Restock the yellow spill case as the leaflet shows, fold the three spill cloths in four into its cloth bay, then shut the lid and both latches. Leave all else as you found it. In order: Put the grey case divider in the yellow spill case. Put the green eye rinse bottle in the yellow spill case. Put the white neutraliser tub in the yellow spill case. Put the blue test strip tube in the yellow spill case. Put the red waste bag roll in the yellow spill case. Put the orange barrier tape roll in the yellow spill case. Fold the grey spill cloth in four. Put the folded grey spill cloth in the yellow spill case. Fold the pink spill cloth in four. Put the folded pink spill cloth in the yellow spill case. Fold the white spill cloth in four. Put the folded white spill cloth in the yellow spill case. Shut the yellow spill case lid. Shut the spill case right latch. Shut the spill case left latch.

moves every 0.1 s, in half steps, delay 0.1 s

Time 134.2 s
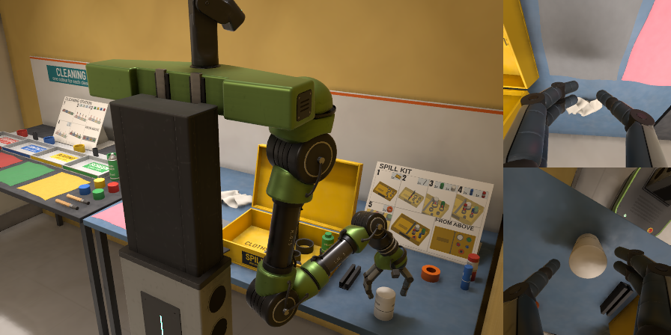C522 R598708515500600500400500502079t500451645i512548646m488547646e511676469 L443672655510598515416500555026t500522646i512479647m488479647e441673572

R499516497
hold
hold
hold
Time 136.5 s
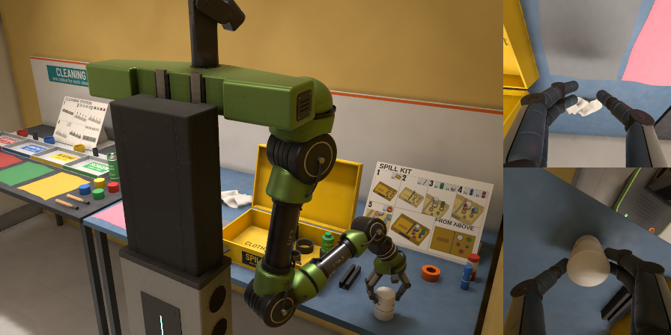C522 R598711515500600500400500502047t500468645i512532646m488533647e511676469 L443672655510598515416500555026t500522646i512479647m488479647e441673572

hold
R500492500
R500486500
R499470502
R495458504
R489444514500496500500
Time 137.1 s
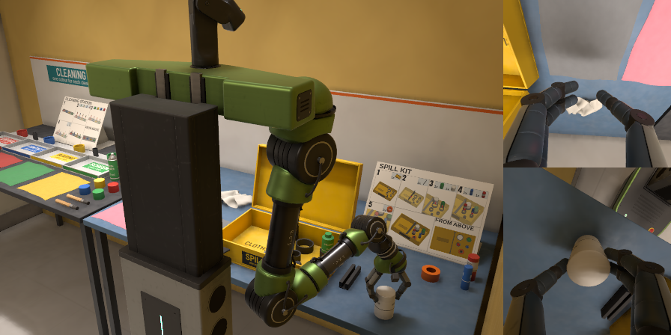C522 R598708515500600500400500502047t500468645i512532646m488533647e512676469 L443672655510598515416500555026t500522646i512479647m488479647e441673572

R478434527500494500500
R468430546502490501500
R456430562502488501500
R449434574502486501500
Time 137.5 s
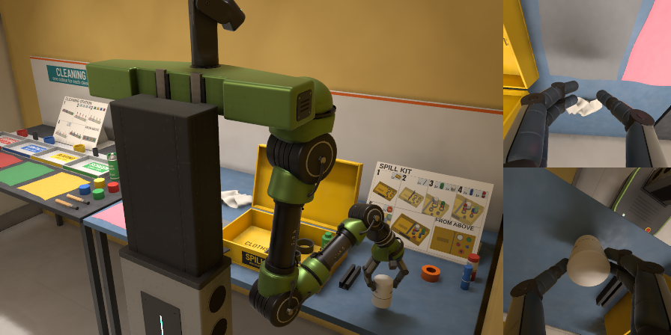C522 R595699520500600500400500498047t500468645i512532646m488533647e516677470 L443672655510598515416500555026t500522646i512479647m488479647e441673572

R443436582500484500500
R439444585500484500500
R436452587499484502500
R430466588501482503500
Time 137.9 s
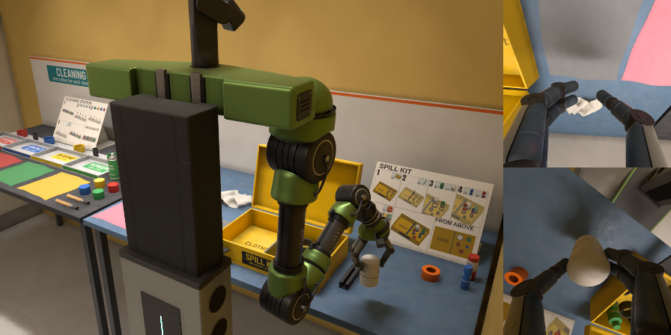C522 R586689533501600500400501490047t500468645i512532646m488533647e523678474 L443672655510598515416500555026t500522646i512479647m488479647e441673572

R427476589501482503500
R424486591502482501500
R424492591502482501500
R421496592502482501500
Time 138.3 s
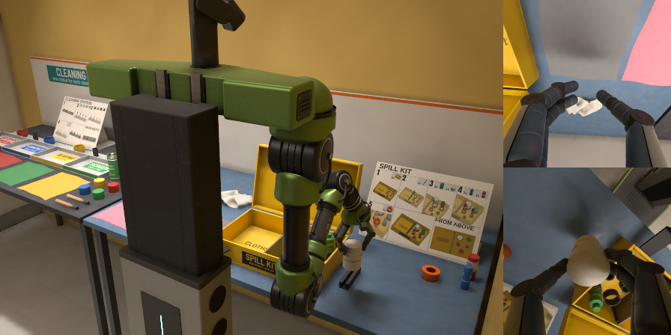C522 R575686547501600500402500481047t500468645i512532646m488533647e527678479 L443672655510598515416500555026t500522646i512479647m488479647e441673572

R421496592502482501500
R421496592502482501500
R421496592502482501500
R422496593502482501500
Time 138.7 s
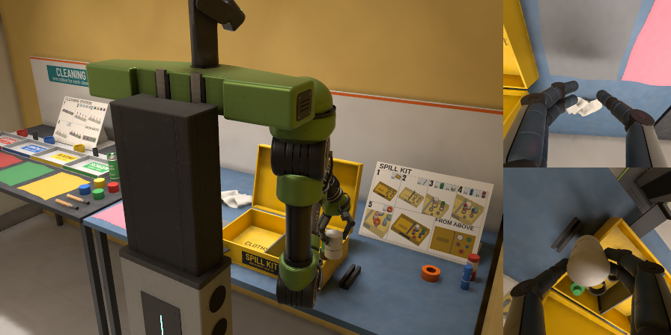C522 R563686561501600500404501471047t500468645i512532646m488533647e529678488 L443673655510598515416500554026t500522646i512479647m488479647e441673572

R427498593502484501500
R436500597499488502500
R450504601499492502500
R468508607
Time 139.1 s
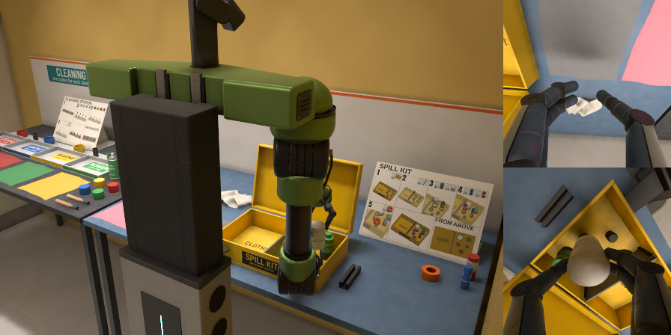C522 R552686576500600500407500464047t500468645i512532646m488533647e529676499 L443673655510598515416500554026t500522646i512479647m488479647e441673572

R483512610502502501500
R492516606
R497520595503506499500
R498528574
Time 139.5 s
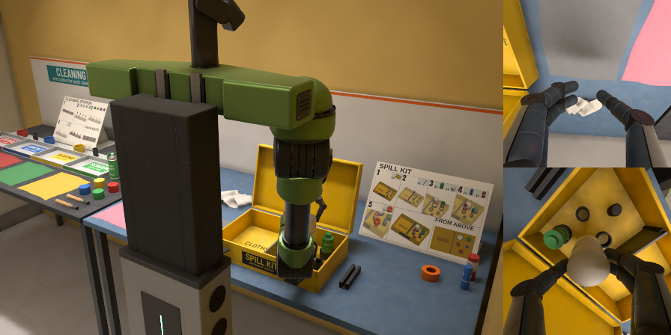C522 R549688593500600499407500464047t500468645i512532646m488533647e529672513 L443673655510598515416500555026t500522646i512479647m488479647e441673572

R500532552
R501538529502502501500
R501542513
R501540503
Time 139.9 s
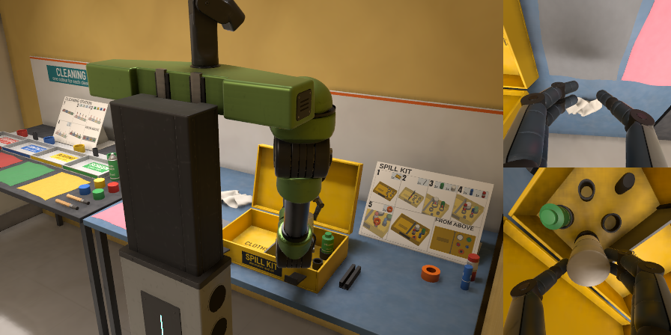C522 R549694602500600499406500466047t500468645i512532646m488533647e529671516 L443673655510598515416500555026t500522646i512479647m488479647e441673572

R501538498
R501528498
R501520498
hold
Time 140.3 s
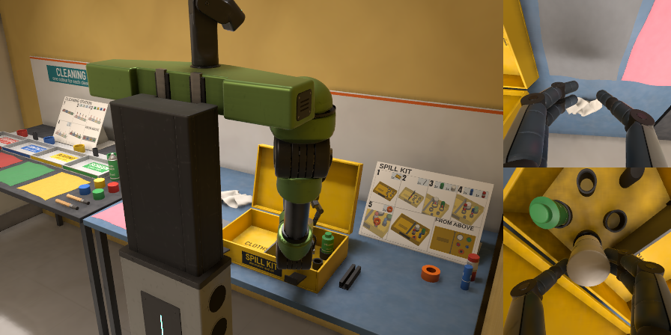C522 R549699603500600500406500466047t500468645i512532646m488533647e529672515 L443673655510598515416500555026t500522646i512479647m488479647e441673572

R500504496
hold
hold
hold
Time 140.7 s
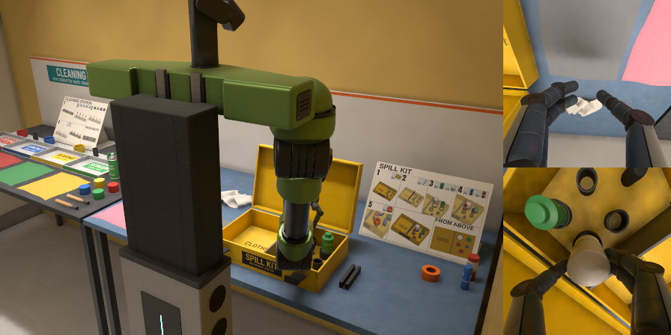C522 R549701602500600500406500466047t500468645i512532646m488533647e529672514 L443673655510598515416500555026t500522646i512479647m488479647e441673572

R501502498
R501508498
R499516497
R499520497
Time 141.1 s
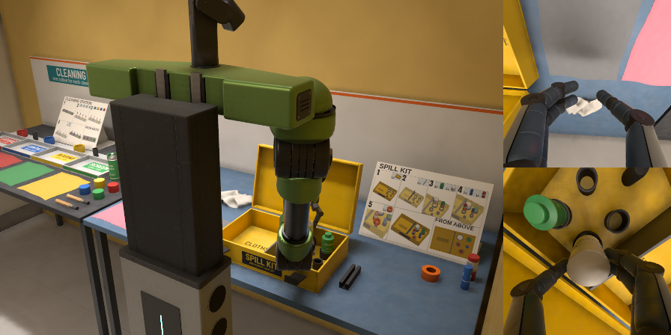C522 R549702602500600500406500466047t500468645i512532646m488533647e529672514 L443673655510598515416500555026t500522646i512479647m488479647e441673572

R499524497
R499526497
R499526497
R499524497
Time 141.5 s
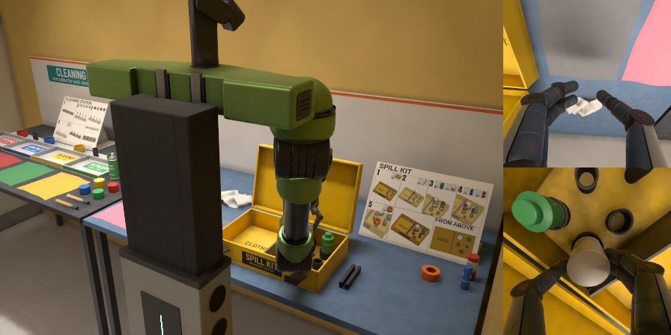C522 R549706603500600500406500466047t500468645i512532646m488533647e529672513 L443673655510598515416500555026t500522646i512479647m488479647e441673572

R499520497
R499516497
R501512498
R501508498
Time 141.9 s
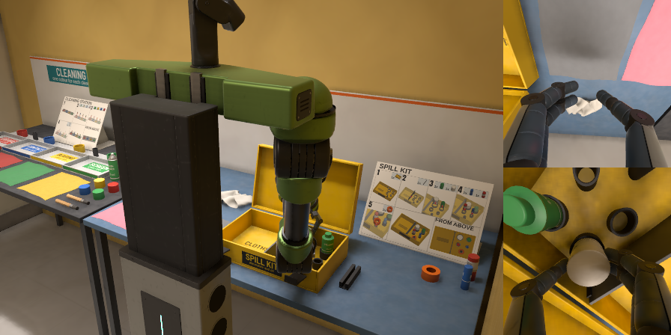C522 R549709603500600500406500466047t500468645i512532646m488533647e529673512 L443673655510598515416500555026t500522646i512479647m488479647e441673572

hold
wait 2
R499508497t500511498i500490498m500490498
Rt500499500i500499500m500499500
Rt500498500i500501500m500501500
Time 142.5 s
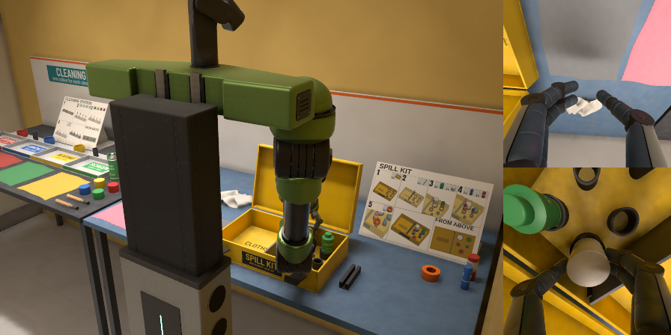C522 R549709603500600500406500466048t500467645i512532646m488533647e529672513 L443673655510598515416500555026t500522646i512479647m488479647e441673572

Rt500498500i500503500m500503500
Rt500497500i500504500m500504500
Rt500495500i500506500m500506500
R500498496t500495500i500504500m500504500
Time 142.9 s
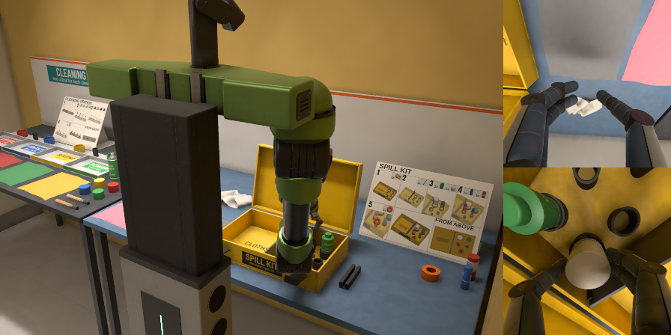C522 R549710603500600500406500466055t500464645i512535646m488536647e529673512 L443673655510598515416500555026t500522646i512479647m488479647e441673572

hold
hold
hold
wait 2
R501492498
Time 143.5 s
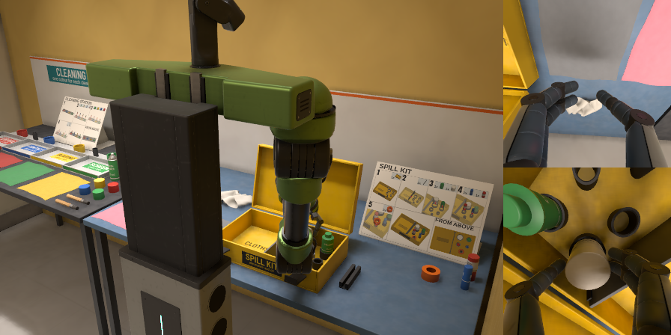C522 R549710603500600500406500466062t500460645i512538646m488539647e529673512 L443673655510598515416500555026t500522646i512479647m488479647e441673572

R499484497
R499470497
R499456497
R503442495
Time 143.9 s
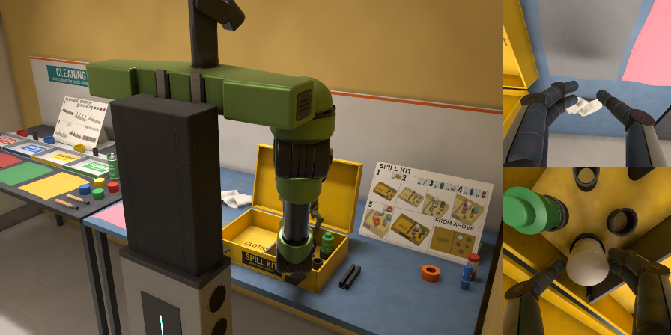C522 R549706603500600500406500466062t500460645i512538646m488539647e529672513 L443673655510598515416500555026t500522646i512479647m488479647e441673572

R505434489
R514434474500498500500
R523440456500496500500
R537452431500494500500
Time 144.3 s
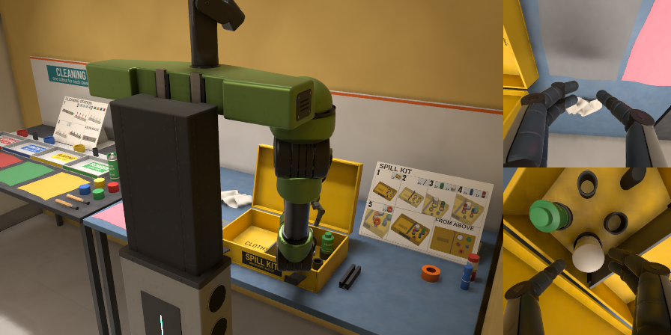C522 R551697600500600500406500465062t500460645i512538646m488539647e530672513 L443673655510598515416500555026t500522646i512479647m488479647e441673572

R548462409500492500500
R557470394500492500500
R562474387500492500500
R568476389
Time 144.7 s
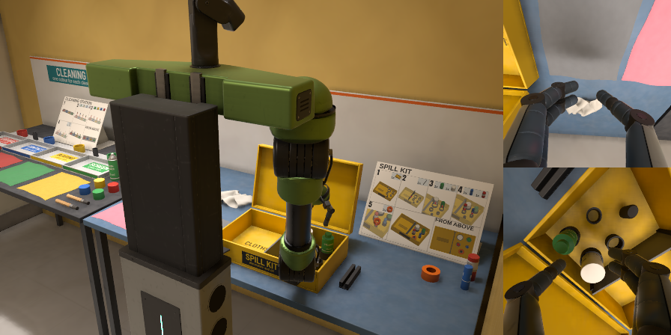C522 R559691586500600501408500461062t500460645i512538646m488539647e531676502 L443673655510598515416500555026t500522646i512479647m488479647e441673572

R575480396
R586484408498500499500
R598490420498506499500
R609494429498510499500
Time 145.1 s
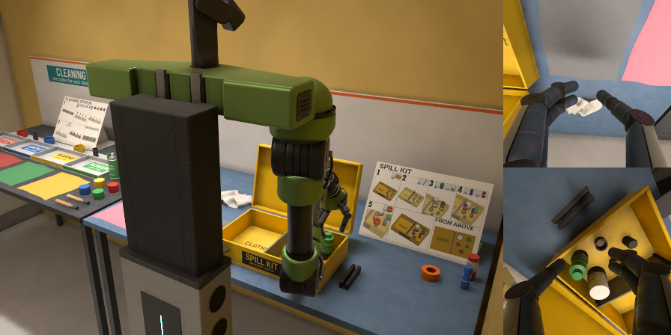C522 R571689571500600500408500461062t500460645i512538646m488539647e532677493 L443672655510598515416500555026t500522646i512479647m488479647e441673572

R615496438500514500500
R620498441500516500500
R621500444500516500500
R622500445499516497500
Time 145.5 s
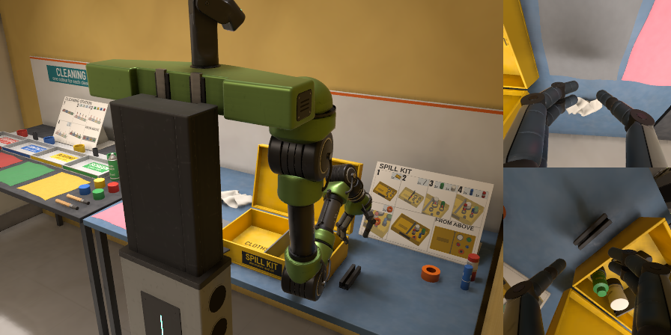C522 R589689562499600500405499468062t500460645i512538646m488539647e535677492 L443673655510598515416500555026t500522646i512479647m488479647e441673572

R622498445499516497500
R622498445499516497500
R622498445499516497500
R622498445501516498500
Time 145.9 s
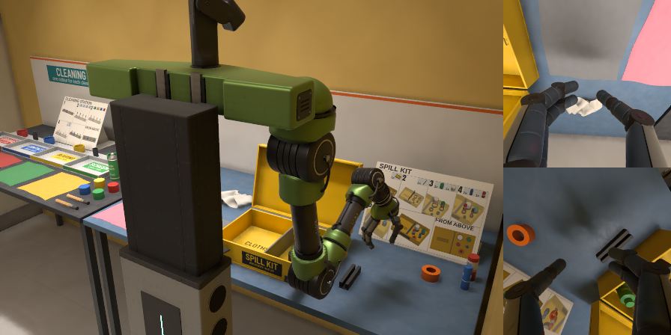C522 R608689554499600500403499476062t500460645i512538646m488539647e541676494 L443672655510598515416500555026t500522646i512479647m488479647e441673572

R622500445501516498500
R623502447500516500500
R623504455498516499500
R624508465498514499500
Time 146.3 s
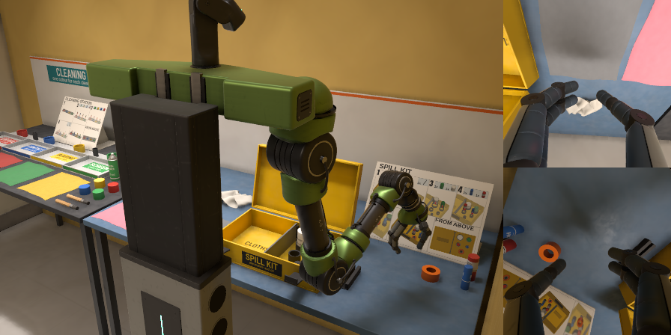C522 R628689546499600500401499484062t500460645i512538646m488539647e550674497 L443672655510598515416500555026t500522646i512479647m488479647e441673572

R626512476499512497500
R627516486501510498500
R629520494501508498500
R629522501501506498500
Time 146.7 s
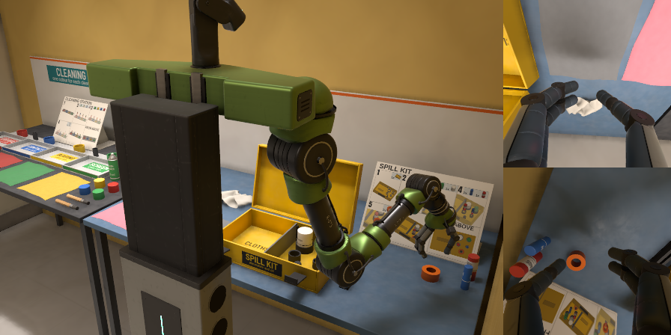C522 R647691543499600500400499490062t500460645i512538646m488539647e562669501 L443672655510598515416500555026t500522646i512479647m488479647e441673572

R628522503499506497500
R618520504499506497500
R605518502
R582514502501504498500
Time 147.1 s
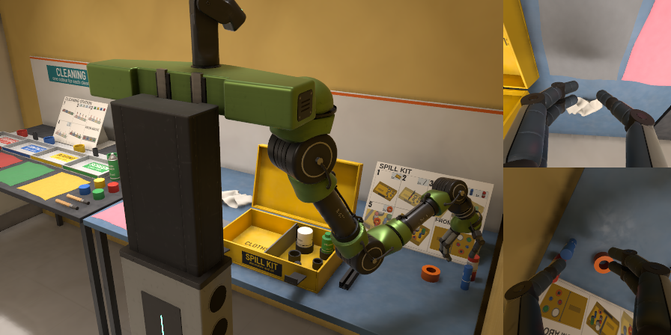C522 R666695544499600500400499494062t500460645i512538646m488539647e575662504 L443672655510598515416500555026t500522646i512479647m488479647e441673572

R556510502
R532504501
hold
hold
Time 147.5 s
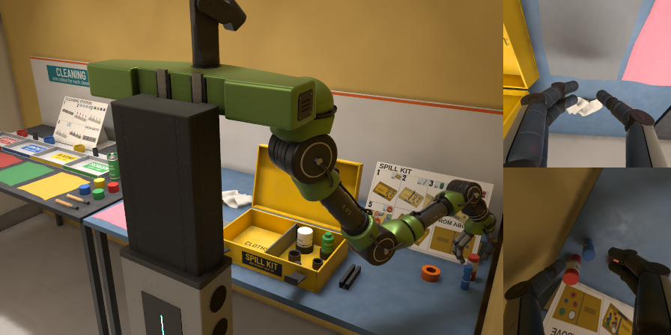C522 R674697544499600500400499495062t500460645i512538646m488539647e580658506 L443672655510598515416500555026t500522646i512479647m488479647e441673572

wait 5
R496498500
hold
hold
hold
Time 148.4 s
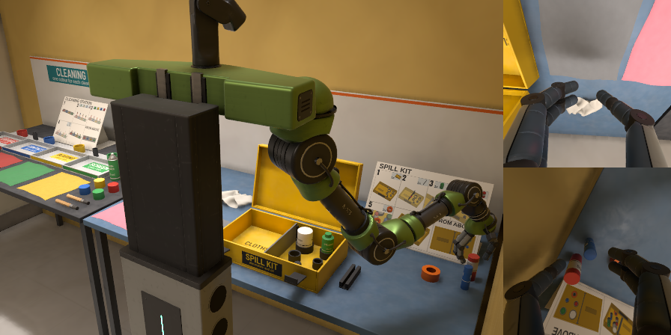C522 R674697544500600500400500495062t500460645i512538646m488539647e580658506 L443672655510598515416500555026t500522646i512479647m488479647e441673572

hold
R497506501t500505501i500495501m500495500
R496514502
R493528503t500505500i500495500m500495500
R493536503t500505500i500495500m500495500
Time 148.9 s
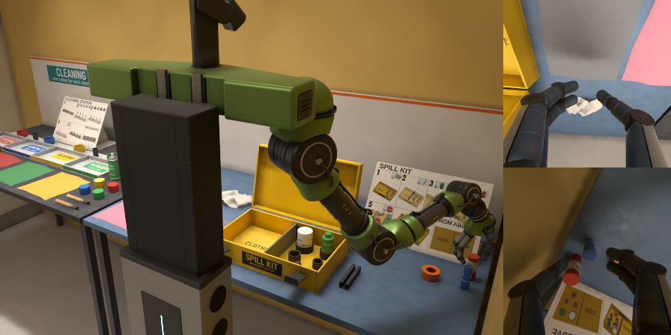C522 R674698545500600500400500495053t500464646i512534647m488535647e580658506 L443672655510598515416500555026t500522646i512479647m488479647e441673572

R494540501t500505500i500495500m500495500
R496538500t500506499i500495499m500496499
R497536501t500502500i500498500m500497500
R498536499
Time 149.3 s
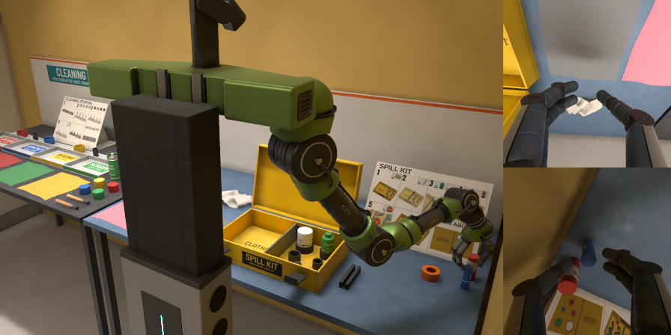C522 R673705545499600500400499495043t500470645i512529646m488530646e579659506 L443672655510598515416500555026t500522646i512479647m488479647e441673572

R498530499
R498524499
R498514499
hold
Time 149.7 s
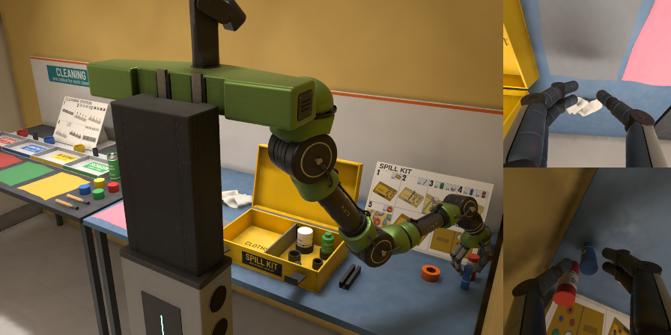C522 R673709545500600500400500495044t500469645i512530647m488530647e578659505 L443672655510598515416500555026t500522646i512479647m488479647e441673572

hold
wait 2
Rt500505500i500495500m500495500
hold
Rt500505500i500495500m500495500
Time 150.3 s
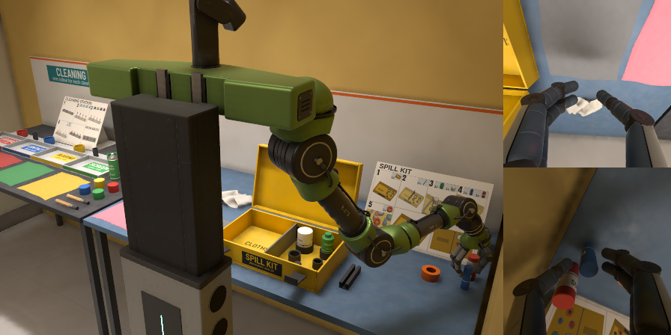C522 R673710545500600500400500495037t500472645i512527647m488527647e578659505 L443672655510598515416500555026t500522646i512479647m488479647e441673572

Rt500505500i500495500m500495500
Rt500505500i500495500m500495500
Rt500505500i500495500m500495500
Rt500505500i500495500m500495500
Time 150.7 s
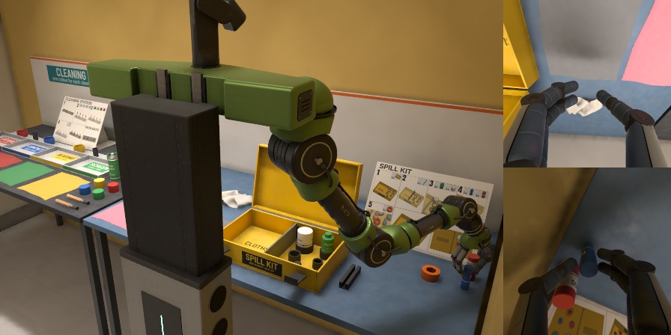C522 R673710545500600500400500495026t500478645i512521647m488521647e578659505 L443672655510598515416500555026t500522646i512479647m488479647e441673572

Rt500505500i500495500m500495500
Rt500505500i500495500m500495500
Rt500505500i500495500m500495500
Rt500499500i500495500m500500499
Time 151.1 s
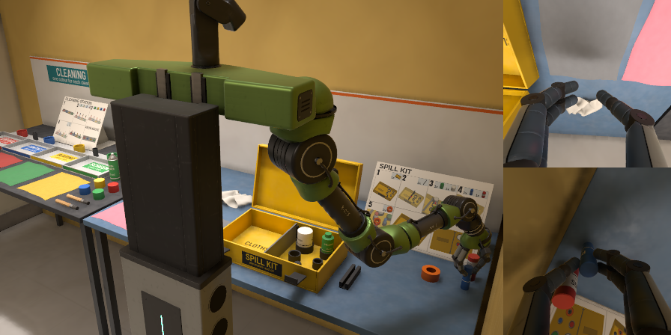C522 R673710545500600500400500495018t500482646i512517647m488518647e578659505 L443672655510598515416500555026t500522646i512479647m488479647e441673572

Rt500503499i500498499m500497499
Rt500508497i500495498m500493498
Rt500514495i500493497m500490497
Rt500511496i500494497m500492497
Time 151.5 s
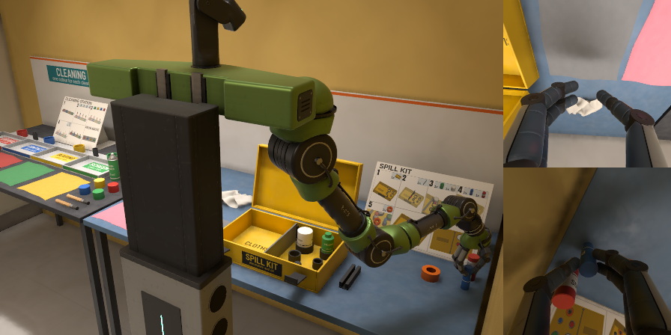C522 R673710545500600500400500495016t500483645i512515647m488517647e578659505 L443672655510598515416500555026t500522646i512479647m488479647e441673572

hold
Rt500509497m500491497
Ri500493498
hold
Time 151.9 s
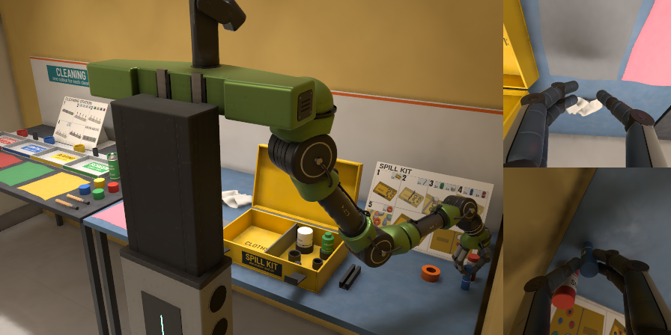C522 R673710545500600500400500495016t500483645i512516646m488517647e578659505 L443672655510598515416500555026t500522646i512479647m488479647e441673572

hold
R498490499
R497484498
R492470497
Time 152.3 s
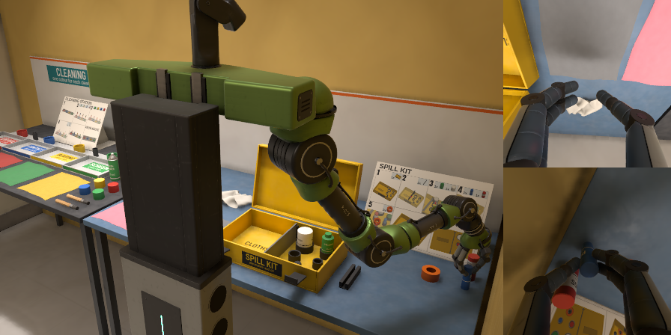C522 R673709545500600500400500495016t500483645i512515646m488517647e578659505 L443672655510598515416500555026t500522646i512479647m488479647e441673572

R482458498
R463448498
R441444496
R414444493500498500500
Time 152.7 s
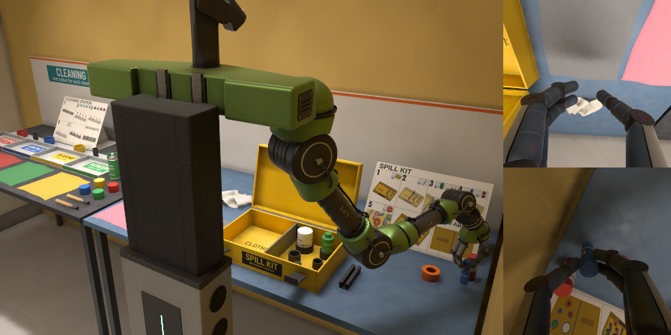C522 R669702545500600500400500494016t500483645i512515646m488517647e575661505 L443672655510598515416500555026t500522646i512479647m488479647e441673572

R394446492t500510496i500492497m500490497
R379448493500496500500t500511496m500489497
R375452492t500513495i500490497m500488496
R372454493499496502500
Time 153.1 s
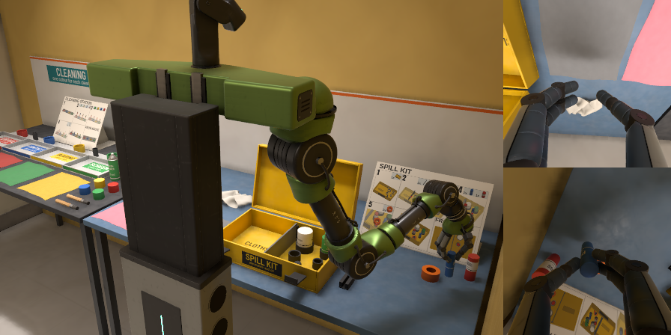C522 R652694544501600501400501493016t500483645i512515646m488517647e564668501 L443672655510598515416500554026t500522646i512479647m488479647e441673572

R372458497499496502500t500512495
R372462504499494502500
R371470513499494502500
R369478524499492502500
